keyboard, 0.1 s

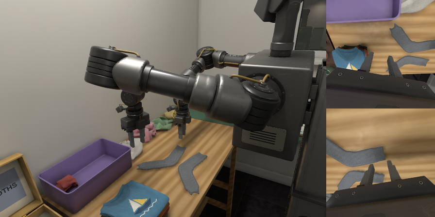R 80 570 1031, -2 100 -5, 44 5 90, 37. L -127 459 782, -1 100 0, 75 0 66, 40. Base. Camera 662, -2 37 93, 100 4 0

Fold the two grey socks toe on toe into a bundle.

R> a2 f12 L> a4 s18 q1
